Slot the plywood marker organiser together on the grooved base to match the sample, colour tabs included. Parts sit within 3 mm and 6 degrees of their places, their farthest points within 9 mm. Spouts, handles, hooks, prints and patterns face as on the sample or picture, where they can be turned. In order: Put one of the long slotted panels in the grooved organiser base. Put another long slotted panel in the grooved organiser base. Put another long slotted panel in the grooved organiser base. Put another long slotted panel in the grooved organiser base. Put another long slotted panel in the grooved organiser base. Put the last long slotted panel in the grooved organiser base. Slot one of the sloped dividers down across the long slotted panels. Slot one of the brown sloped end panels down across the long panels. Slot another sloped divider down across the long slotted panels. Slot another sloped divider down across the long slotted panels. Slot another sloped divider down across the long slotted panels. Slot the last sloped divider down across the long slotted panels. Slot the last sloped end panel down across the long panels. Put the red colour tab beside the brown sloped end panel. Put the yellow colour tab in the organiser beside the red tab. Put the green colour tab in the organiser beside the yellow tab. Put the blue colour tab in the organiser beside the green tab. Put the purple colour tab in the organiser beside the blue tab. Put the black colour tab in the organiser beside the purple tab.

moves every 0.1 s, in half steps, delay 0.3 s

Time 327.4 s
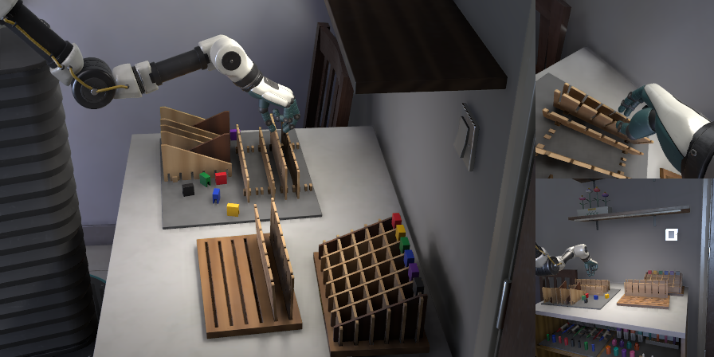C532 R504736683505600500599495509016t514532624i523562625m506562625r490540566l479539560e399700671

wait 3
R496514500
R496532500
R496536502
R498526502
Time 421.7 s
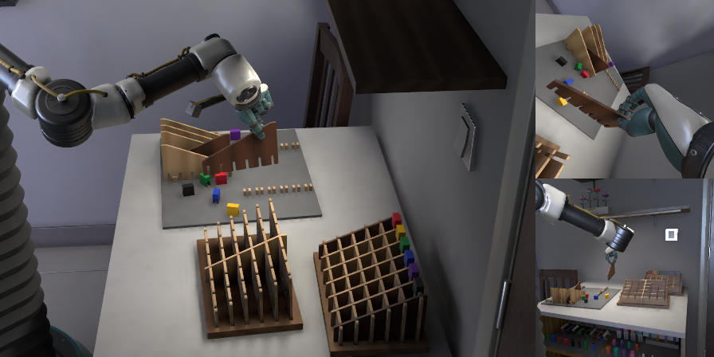C532 R495710627538591515478493597000t515538624i524553625m507554625r490543556l478541551e409667574

hold
R496496502
hold
hold
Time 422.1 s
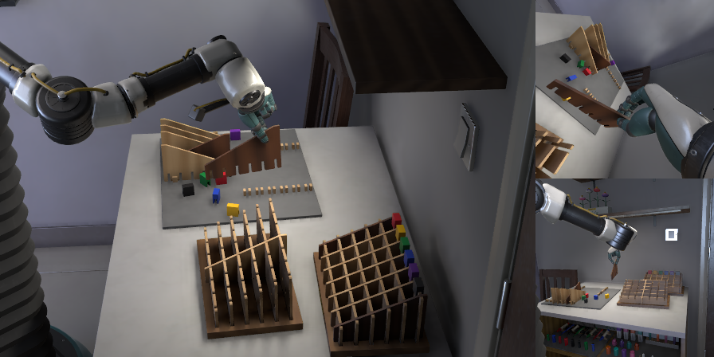C532 R495709626538592514478494597000t515538624i524553625m507554625r490543556l478541551e409667575

B499498495
B495495483
B491491471
B491490469
B494493481
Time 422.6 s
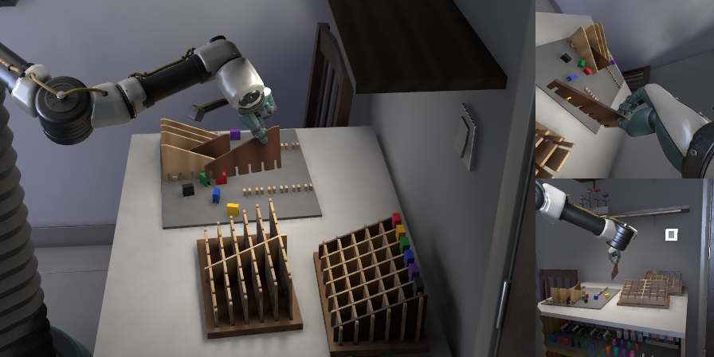C532 R495710622538592513480495598000t515538624i524553625m507554625r490543556l478541551e408667572

hold
hold
Rt503516494i497490496
hold
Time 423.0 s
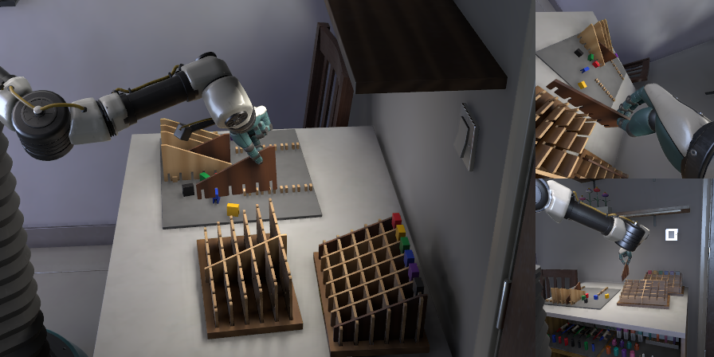C532 R493710605539592512486494599000t515538624i524553625m507554625r490543556l478541551e403667562

hold
hold
hold
hold
